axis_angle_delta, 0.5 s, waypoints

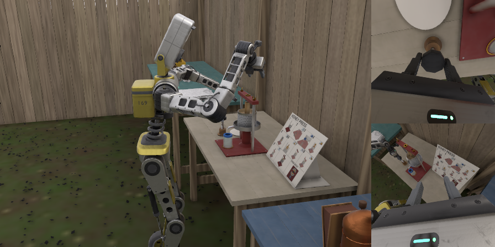R 478 -188 583, 38 65 -66, 87 -50 0, 52. L 400 551 123, 0 0 -100, -20 -98 0, 55. Base. Camera 152 -1862 946, 0 94 -33, 100 -1 -3

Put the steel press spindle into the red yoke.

right position: -0.1 -0.1 0.0
left position: 1.4 -4.2 10.0; rotation: -0.02 -0.05 1.00 10.5; gripper: 4.5
base: 0.0 0.0 0.0
